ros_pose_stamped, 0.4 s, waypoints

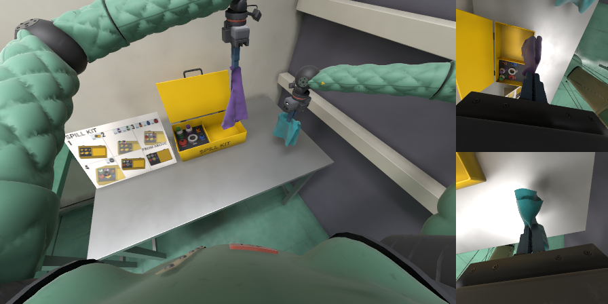R 709 -376 247, 0 0 -100, 30 -96 0, 4. L 759 -94 498, 1 -1 -100, -96 -28 -1, 3. Base. Head -5 52. Camera 141 -12 755, 61 -5 -79, -9 -100 0
right_pose: {position: {x: 0.7092, y: -0.3764, z: 0.2473}, orientation: {x: -0.989, y: -0.150, z: 0.002, w: 0.001}}
right_gripper: {position: 0.0038}
left_pose: {position: {x: 0.7586, y: -0.0942, z: 0.4985}, orientation: {x: -0.799, y: 0.601, z: -0.005, w: 0.000}}
left_gripper: {position: 0.0027}
base: {forward: 0.0000, left: 0.0000, turn_left: 0.000}
head: {pan: -0.090, tilt: 0.905}

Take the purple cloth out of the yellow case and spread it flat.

right_pose: {position: {x: 0.7093, y: -0.3761, z: 0.2474}, orientation: {x: -0.989, y: -0.150, z: 0.002, w: 0.001}}
right_gripper: {position: 0.0058}
left_pose: {position: {x: 0.6721, y: -0.1243, z: 0.4923}, orientation: {x: -0.799, y: 0.601, z: -0.002, w: -0.002}}
left_gripper: {position: 0.0053}
base: {forward: 0.0002, left: -0.0001, turn_left: 0.000}
